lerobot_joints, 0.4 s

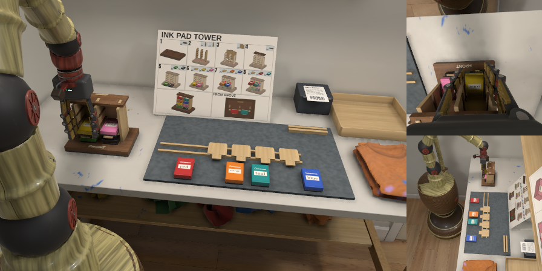R joints -35 -4 28 109 0 46 15, 400 254 76, 0 0 -100, -34 94 0, 55. Torso joints 70. Base. Camera -203 -417 662, 74 34 -58, 43 -90 3
{"j1.pos": -34.6, "j2.pos": -3.7, "j3.pos": 28.4, "j4.pos": 108.9, "j5.pos": -0.2, "j6.pos": 46.4, "j7.pos": 15.1, "grip.pos": 41, "t1.pos": 70.2, "forward.pos": 0.0, "left.pos": 0.0, "turn_left.pos": 0.0}

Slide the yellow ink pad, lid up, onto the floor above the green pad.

{"j1.pos": -32.4, "j2.pos": -7.2, "j3.pos": 29.5, "j4.pos": 113.3, "j5.pos": 0.1, "j6.pos": 44.0, "j7.pos": 12.7, "grip.pos": 41, "t1.pos": 70.2, "forward.pos": 0.0, "left.pos": 0.0, "turn_left.pos": 0.0}
